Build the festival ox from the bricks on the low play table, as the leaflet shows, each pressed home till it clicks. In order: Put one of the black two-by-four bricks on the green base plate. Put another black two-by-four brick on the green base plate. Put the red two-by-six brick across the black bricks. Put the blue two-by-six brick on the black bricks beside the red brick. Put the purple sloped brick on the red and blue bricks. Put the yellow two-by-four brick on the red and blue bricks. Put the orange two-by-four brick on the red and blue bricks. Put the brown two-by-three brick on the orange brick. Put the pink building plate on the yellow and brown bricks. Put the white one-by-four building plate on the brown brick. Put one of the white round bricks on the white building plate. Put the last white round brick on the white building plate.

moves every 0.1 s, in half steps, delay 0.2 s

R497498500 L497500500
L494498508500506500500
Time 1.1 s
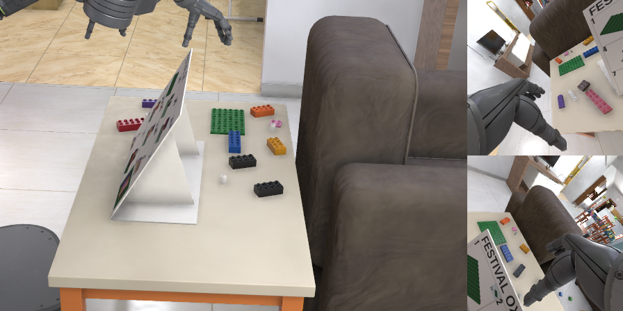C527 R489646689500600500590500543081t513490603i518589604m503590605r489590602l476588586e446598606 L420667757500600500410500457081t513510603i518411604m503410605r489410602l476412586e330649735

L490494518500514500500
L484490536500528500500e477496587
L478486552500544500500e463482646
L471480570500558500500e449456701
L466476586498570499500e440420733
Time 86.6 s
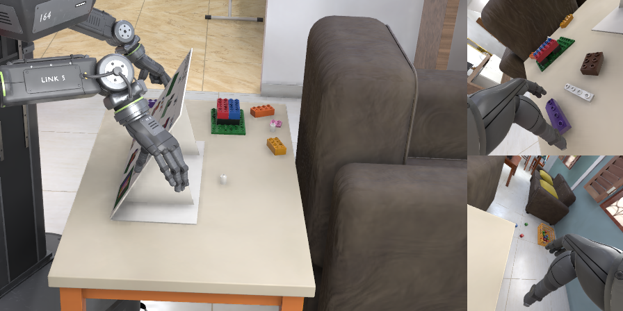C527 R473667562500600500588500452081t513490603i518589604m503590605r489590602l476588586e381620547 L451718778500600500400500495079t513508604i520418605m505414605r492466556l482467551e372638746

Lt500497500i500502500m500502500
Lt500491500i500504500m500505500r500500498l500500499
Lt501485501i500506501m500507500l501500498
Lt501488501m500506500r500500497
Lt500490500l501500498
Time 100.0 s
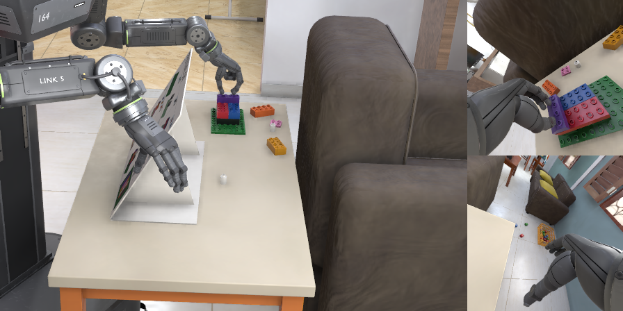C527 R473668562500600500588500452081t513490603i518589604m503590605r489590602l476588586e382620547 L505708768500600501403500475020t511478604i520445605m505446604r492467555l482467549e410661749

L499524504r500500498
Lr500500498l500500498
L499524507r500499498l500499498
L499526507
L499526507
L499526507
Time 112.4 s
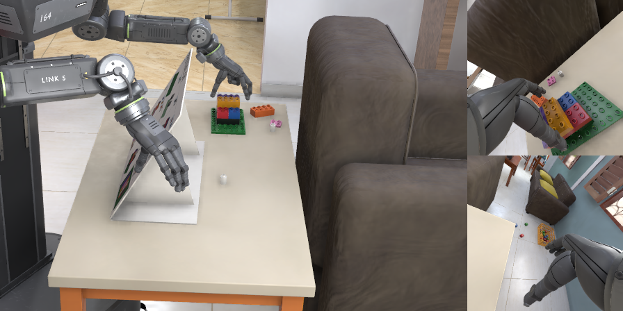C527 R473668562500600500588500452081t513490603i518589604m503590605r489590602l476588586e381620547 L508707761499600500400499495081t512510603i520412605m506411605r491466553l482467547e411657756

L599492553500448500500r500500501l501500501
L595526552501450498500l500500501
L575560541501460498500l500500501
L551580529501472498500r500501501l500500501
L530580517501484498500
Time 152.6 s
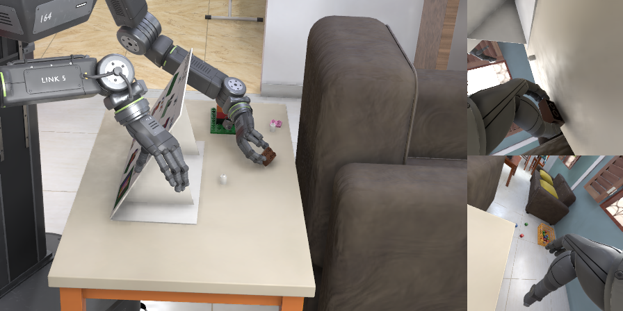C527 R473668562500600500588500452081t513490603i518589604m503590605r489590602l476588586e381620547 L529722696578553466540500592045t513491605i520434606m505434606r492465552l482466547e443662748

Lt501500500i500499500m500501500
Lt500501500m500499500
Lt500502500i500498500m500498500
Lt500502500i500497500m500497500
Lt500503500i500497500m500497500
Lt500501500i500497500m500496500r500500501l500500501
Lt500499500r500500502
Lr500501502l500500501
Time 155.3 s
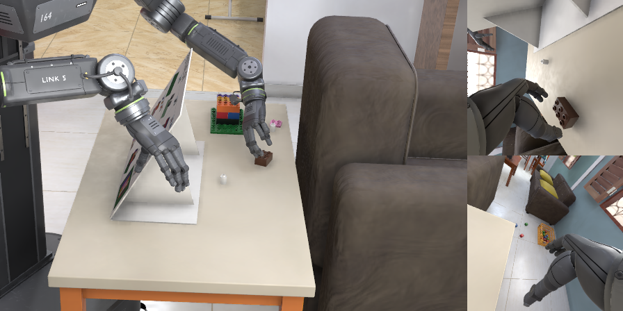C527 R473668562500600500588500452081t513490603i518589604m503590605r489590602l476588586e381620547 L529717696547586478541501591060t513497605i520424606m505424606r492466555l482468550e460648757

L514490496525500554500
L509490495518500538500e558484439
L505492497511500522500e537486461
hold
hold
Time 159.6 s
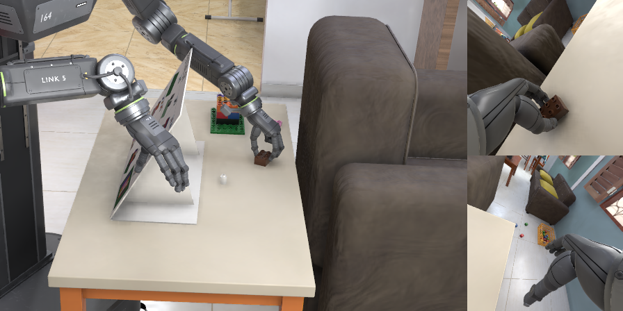C527 R473668562500600500588500452081t513490603i518589604m503590605r489590602l476588586e381620547 L530723698500600500408500539027t513481605i520441605m505441605r492466553l483467547e453655752

L494474536500496500500t500494499i500504500m500503500r500500498l500500498
L489466551500496500500t500495499i500503499m500502499r500499498l500499499
L483458568500492500500
L473450592500488500500t501496499i500502499m500502499r500499500
L463444612500484500500t501495499l500500501
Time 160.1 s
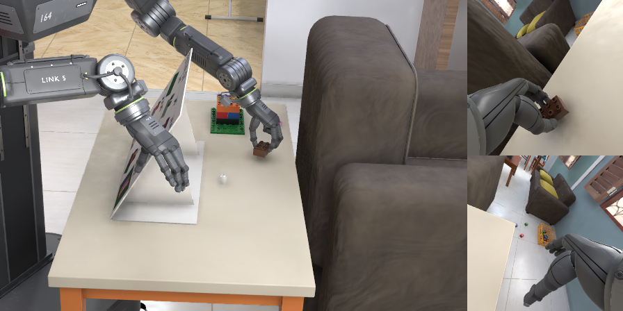C527 R473668562500600500588500452081t513490603i518589604m503590605r489590602l476588586e381620547 L529718705500600500407500537028t513482604i520442605m505441605r492466550l482466545e452652758

L454444625500480500500t501491498i499504499m500503499
L448444633500476500500t501488498i499505499m500505499r499499499l500500499
L442448636500474500500t501488498i499506499
L438452635500472500500r500499498
L436462628502470501500t501490498l500499499
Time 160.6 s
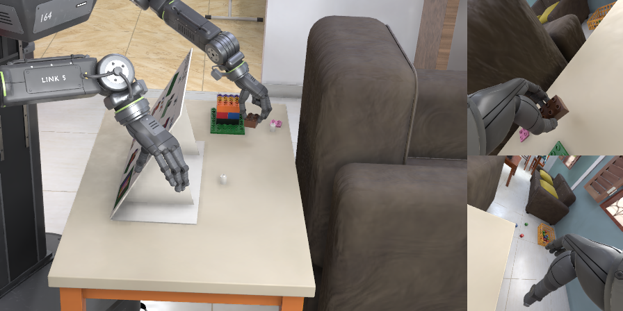C527 R473668562500600500588500453081t513490603i518589604m503590605r489590602l476588586e381620547 L521708728500600499403500524028t513481604i520441605m505441605r491465549l482466545e443639773

L436470616503470500500t501491498r500499498l500499499e398472520
L442482592503472500500t500493499i499505499m500504499e402500500
L449494565503476500500t500494499i499504499m500503499r499500500e415516487
L462506531502482501500r500501501
L475514502500488500500t501494499i500503499l501500501
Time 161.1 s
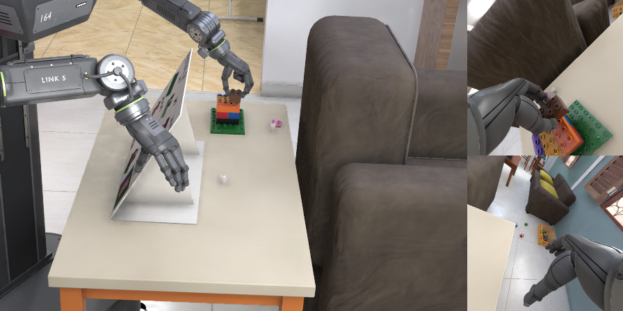C527 R473668562500600500588500452081t513490603i518589604m503590605r489590602l476588586e381620547 L509702750500600499400500506028t513482604i520442605m505441605r491464547l482465543e424629781

L486512491r500500501
L492508491r500500501l500501501
Lt500492499i500504500
hold
Lr500500499l500499500
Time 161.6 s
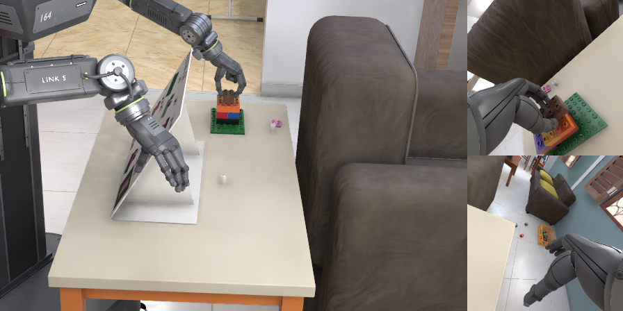C527 R473668562500600500588500452081t513490603i518589604m503590605r489590602l476588586e381620547 L506703752500600499400500499028t513482604i520441605m505441605r491465549l482466544e417633778

Lt500493499
L500500500t500496499i499503499m500502499r500500501l501500500
L503506500t500497499i499502499l501501501
L503512500500502500500m500501500r500501502l501501502
L503514500t501494499m500502500r500501502
L500512500t501490498i500504499m499504499r500500501
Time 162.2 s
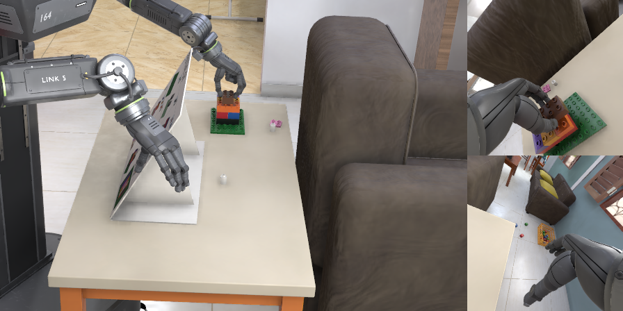C527 R473668562500600500588500452081t513490603i518589604m503590605r489590602l476588586e381620547 L505704751500600499400500499029t513483604i520442605m506441605r492465549l482466545e416634778

Lt501488498i500506499m499505499r500499498l500499499
L497504500l500500498
Ll500500498
Lt501491498r500499498l500499498
Lt501493499i499505499m500504499l500499499
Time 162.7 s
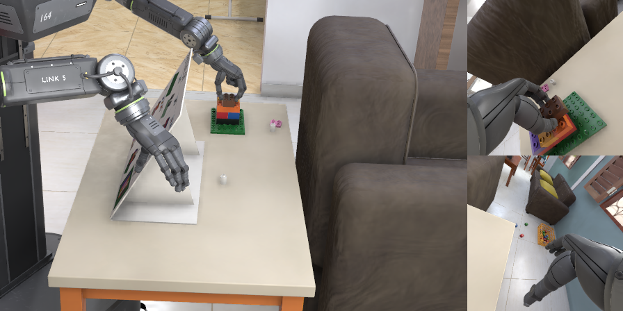C527 R473668562500600500588500452081t513490603i518589604m503590605r489590602l476588586e381620547 L506706751500600499400500500027t513481604i520441605m505441605r492465549l482466545e417635777

Lt500494499i499504499m500503499
Lt500495499r500501501
L499502502m500502499l500501501
L499504502t500494499
L499508502t500492498m500503499
L497512500t500490498i500505499m500504499l501499500
L497514500t501489498r500499499
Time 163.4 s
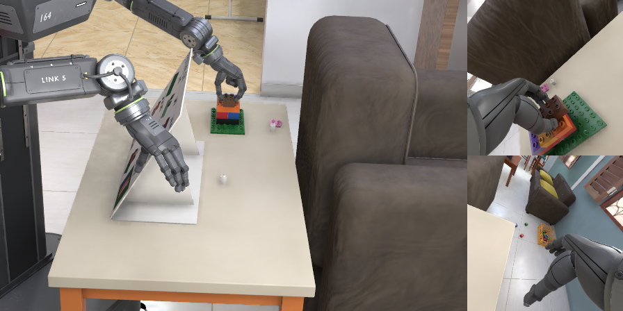C527 R473668562500600500588500452081t513490603i518589604m503590605r489590602l476588586e381620547 L506706751500600499400500500028t513482604i520442605m505441605r492465549l482466544e417635777

L499516502t501487498i499506499m500505499l500499499
Li499507499
Lt501488498r500500499
Lt500491498i500505499m500504499
Lm500503499
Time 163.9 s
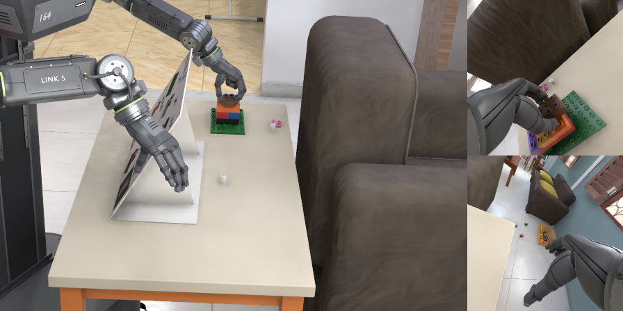C527 R473668562500600500588500452081t513490603i518589604m503590605r489590602l476588586e381620547 L506708751501600499400501500027t513481604i520442605m505442605r492464548l482465543e418636777

Lt500492498i500504499
Lt500491499
Lt500492499
L497504500t500497500i500501500m500501500
L497500500t500501500i500499500m500499500
Lt500502500i500499500m500499500
Lt500502500i500498500m500498500
Lt500503500i500497500m500498500
L500496500t500504500i500496500m500497500
L500486500m500497500
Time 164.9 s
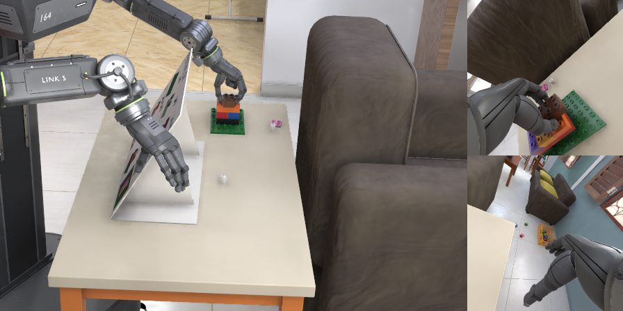C527 R473668562500600500588500452081t513490603i518589604m503590605r489590602l476588586e381620547 L506708751500600499400500500031t513484604i520440605m505440605r492464547l482465543e417636777

L500474500502500501500t500502500
L497466500t500499500i500498500m500498500r500500501l501502502
L496464502t500499500r500502505l500501502
L496474499r500501504l500501504
L497484500
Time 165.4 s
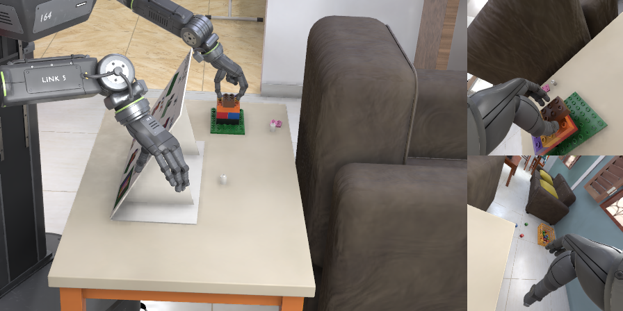C527 R473668562500600500588500452081t513490603i518589604m503590605r489590602l476588586e381620547 L506704751500600500400500500038t513486604i520436605m505436605r492464548l482466544e417634778

Lr500500502
Ll500500501
Lr500500502l500500501
Ll500500501
Lt500498500i500502500m500502500r500501502l501501502
Lt500492500i500508500m500508500r500501502
L500500500500498500500t499489500i500511500m500511500
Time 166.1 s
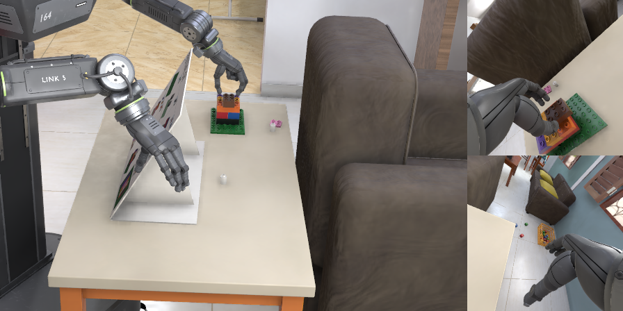C527 R473668562500600500588500452081t513490603i518589604m503590605r489590602l476588586e381620547 L506701751500600500400500500038t513486604i520435605m505435605r492466554l482467548e417632779

Lt499490500i499511500m500511500
Lt500490500i499510500
Lt500498500i500504500m500505500
Lt500497500i500503500m500504500
Lm500501500
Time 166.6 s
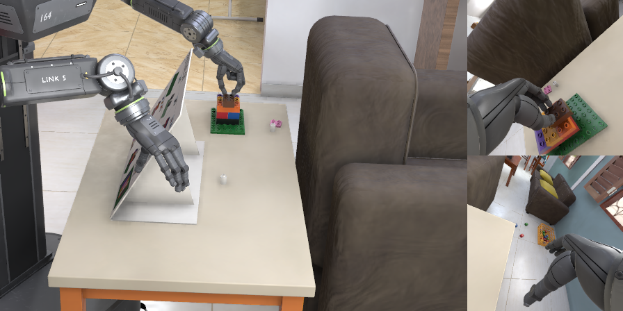C527 R473668562500600500588500452081t513490603i518589604m503590605r489590602l476588586e381620547 L506702751500600500400500499011t513472604i520450605m505449605r492466555l482467550e417633778

Lt501490497i499506498m500504498r500500499l500499499
Lt500498500i500501500m500501500r499500500l500500501
Lt501495498i500502499m500503499r500500499l500500499
Lt500503501i501498501m500499501r500500501l500500501
Lt500498500i500501500m500501500r500499500l501500500
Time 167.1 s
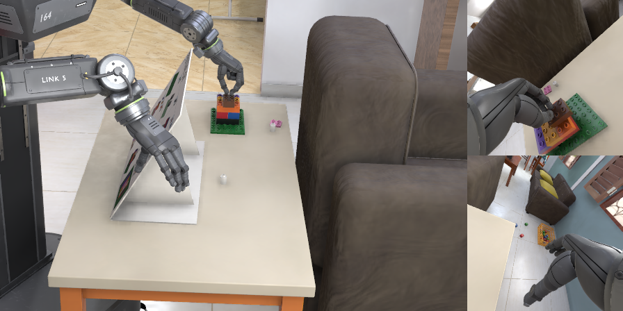C527 R473668562500600500588500452081t513490603i518589604m503590605r489590602l476588586e381620547 L506702751499600500400499499000t513466603i520454604m505454604r492467555l482467549e417633778

Lt500493498i499503499m500503499r500499498l500500498
Lt499502501i500499500m500499500r500500501l500500501
Lm500498501r500500501l500500501
hold
L499500502
hold
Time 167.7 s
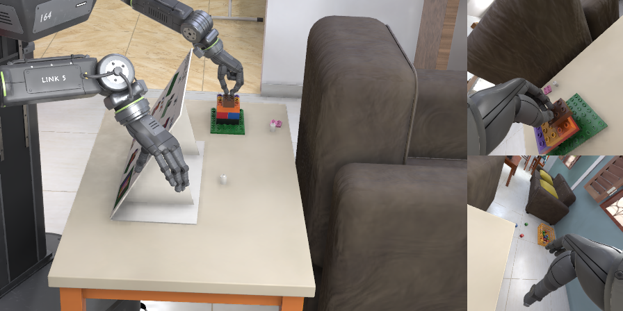C527 R473668562500600500588500452081t513490603i518589604m503590605r489590602l476588586e381620547 L506702751499600500400499499003t512468604i520453605m505453605r492466556l482467550e417633778

L497504500
L497508500
L497510500
L497512500
L497516500m500499501
L497518500t501500500i500499501
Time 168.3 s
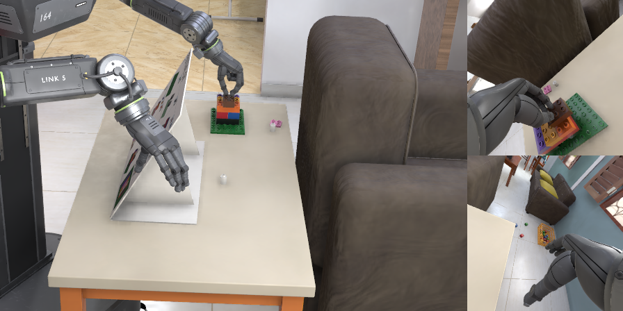C527 R473668562500600500588500452081t513490603i518589604m503590605r489590602l476588586e381620547 L506702751500600500400500499004t512469604i520452605m505453605r492466556l482467550e417633778

L497518500m501498501
L497518500t501500500
hold
hold
Li501497501m500497501
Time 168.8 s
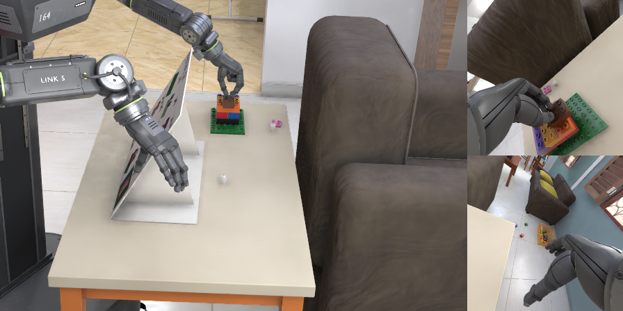C527 R473668562500600500588500453081t513490603i518589604m503590605r489590602l476588586e381620547 L506703751501600500400501499004t512470604i519454605m506453605r492466556l482467550e417634778

Li501496502m500497502
Lt502500500m500496502
Li502496502
L496516502i502495502
L496504502i502494502m500496502
L494490501
L497488500
Lt499499500i501495501
Li500501499m500501499
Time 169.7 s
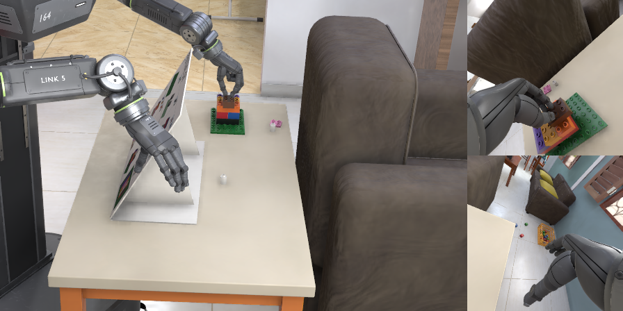C527 R473668562500600500588500452081t513490603i518589604m503590605r489590602l476588586e381620547 L506703751500600500400500499007t514470604i521451606m505450606r492466556l482467550e417634778

Lt499500500i499503499m500503499
Li499503499
hold
L500498500
L512492502500502500500
L527488504500506500500
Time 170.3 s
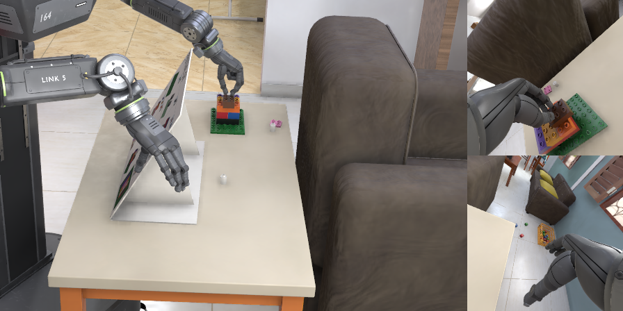C527 R473667562500600500588500452081t513490603i518589604m503590605r489590602l476588586e381620547 L506701751499600500400499499006t513470604i520451606m505452606r492466556l482467550e417633778

L550498508501510498500
L575514510500514500500e588484513
L602536511500518500500e621484507
L622554515500522500500
L625562518500522497500
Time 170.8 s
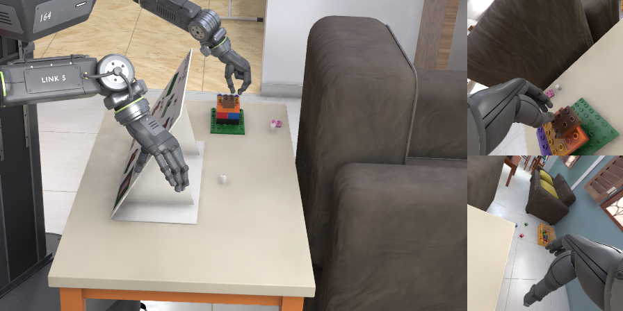C527 R473668562500600500588500452081t513490603i518589604m503590605r489590602l476588586e381620547 L512701752499600500400499503006t513470604i520451606m505452606r492466556l482467550e424631780

L617562521500518497500
L592552521501514496500
L566538518503510497500
L537524512
hold
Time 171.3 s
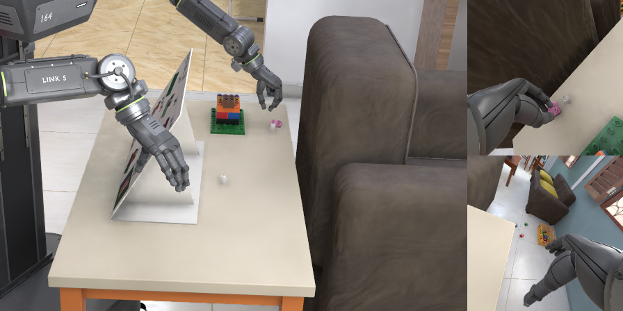C527 R474668562500600500588500452081t513490603i518589604m503590605r489590602l476588586e381620547 L535714754499600499401499517006t513470604i520451606m505452606r492466556l482467550e452630776

hold
hold
hold
L498498499
hold
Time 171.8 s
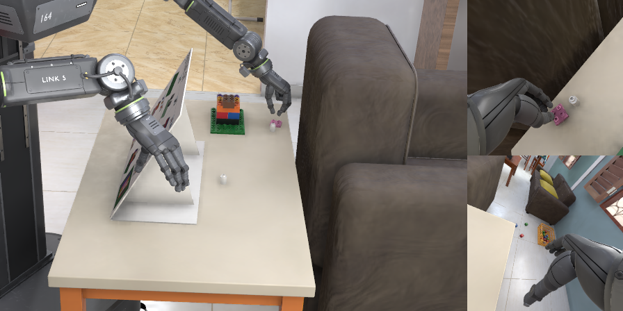C527 R473668562500600500588500452081t513490603i518589604m503590605r489590602l476588586e381620547 L540717756500600500402500520006t513470604i520451606m505452606r492466556l482467550e457631773

hold
L498498499
hold
L498496499
hold
hold
L498498499
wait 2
Lt500501500i500498500m500500499
Lt500509502i500488502m499506493
Lt499524502i497474502m499513479
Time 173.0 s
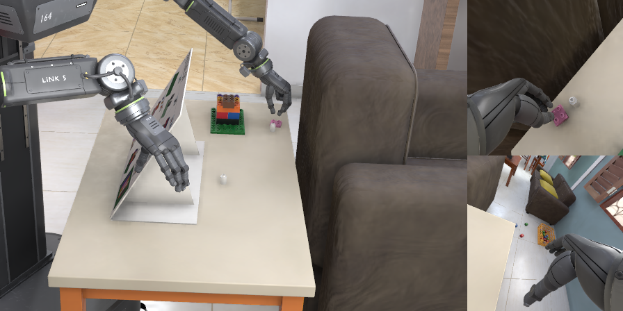C527 R473668562500600500588500452081t513490603i518589604m503590605r489590602l476588586e381620547 L540717756500600500402500520006t513470604i520451606m505452606r492466556l482467550e457631773

Lt500534500i495467499m500511467
Lt500531497i495473496m501504468
Li495485496m501500481
hold
Lm500499497
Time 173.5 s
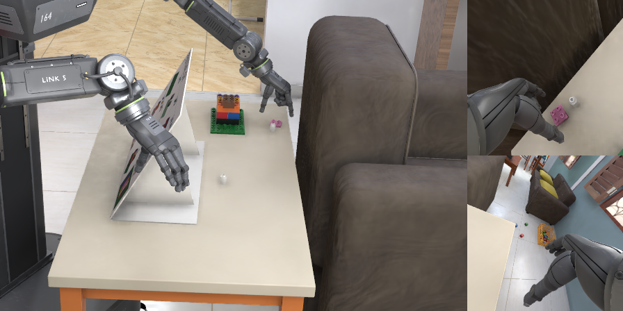C527 R473668562500600500588500452081t513490603i518589604m503590605r489590602l476588586e381620547 L540717756500600500402500520054t512506605i515415605m505464568r492466556l482467550e457631773

hold
Lt501498501i500507501
L497500500t500493501i500513495
L497502500t500490498i500516488
Lt500489494i500512488
L498502499i500503494
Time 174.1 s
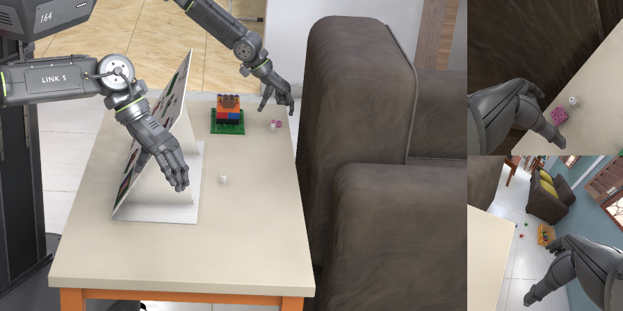C527 R473668562500600500588500452081t513490603i518589604m503590605r489590602l476588586e381620547 L540717756500600500402500520051t512507604i513423602m505463563r492466556l482467550e457631773

L498502499i500503497
L498504499t501501491i500502499
L500514500t499498488
L500526500t500494495i500502500
L498536499t500492501i501508498m500500498r500500498l500500499
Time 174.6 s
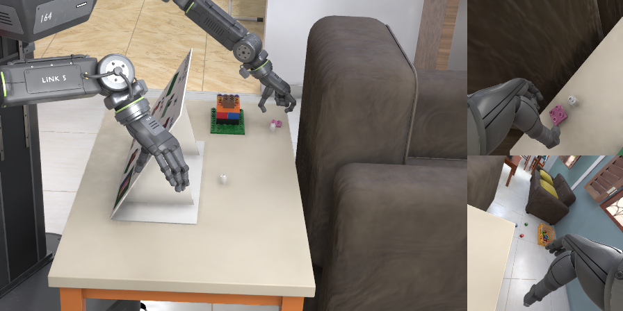C527 R473668562500600500588500452081t513490603i518589604m503590605r489590602l476588586e381620547 L540718755500600500402500520035t513495598i513432592m505463563r492466556l482467550e457632772

L498542499t500499498i500500499m500500499r500501500l500500499
L500540497t500500496i500498500m500500501l501500500
L498534499m500500501r500500501l500500501
L498526499t500500499i500500501
L500518500t500494500i501506499m500500498r500499498l500500499
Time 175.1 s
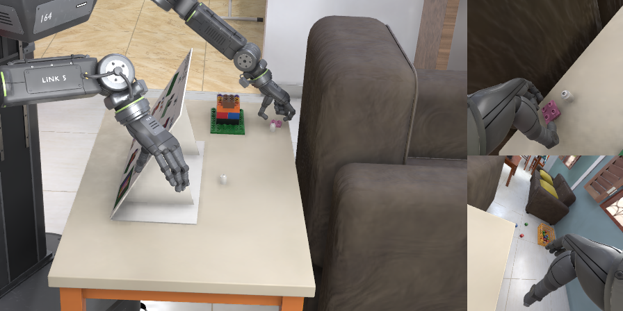C527 R473668562500600500588500452081t513490603i518589604m503590605r489590602l476588586e381620547 L540725755500600500402500520029t513490592i513434591m505463562r492467555l483467550e458637769

Lt500499499i500499500m500501500r499500500l501500500
Lt500500499m500500501r500500501l501500500
L497502500m500500501r500500501l500500501
hold
hold
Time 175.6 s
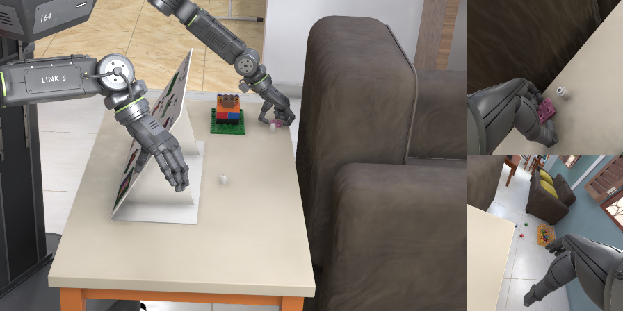C527 R473668562500600500588500452081t513490603i518589604m503590605r489590602l476588586e381620547 L540728755500600500402500520026t513488591i513434591m505464563r492466556l483467550e459640766

hold
Lt501496500i500504501
hold
Li500505501
Lt500498500i500505500
Li500505500
L497500500500500500500i500505500
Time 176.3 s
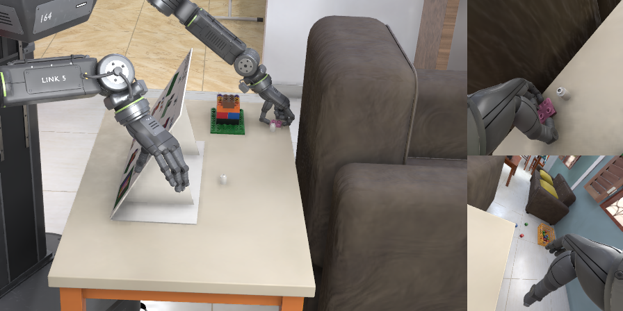C527 R473668562500600500588500452081t513490603i518589604m503590605r489590602l476588586e381620547 L540728755500600500402500520021t514484591i514438591m505464563r492466556l482467551e459640766

Lt500504500i501505501
Lt500499500i500501500l500500499
Lt500495499i500502499m500500498r500500498l500500498
Lt501493499i500502499m500500497
Lr500500497l501500498
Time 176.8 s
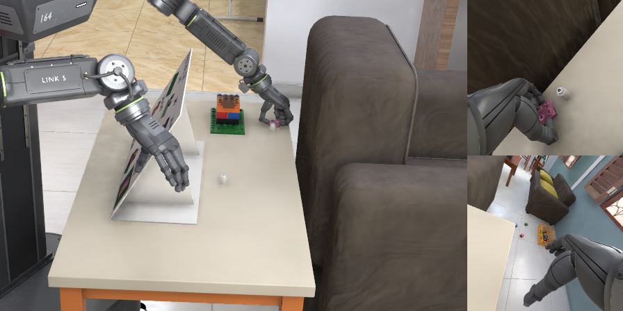C527 R473668562500600500588500452081t513490603i518589604m503590605r489590602l476588586e381620547 L540728755500600500402500520019t513484591i514442591m505464562r492466556l482467550e459640766

Lt501494499i501505499m500500497l501499498
Lr500500498
Lm500500497r500500498l500500498
hold
Lm500500497r500500498l500500498
hold
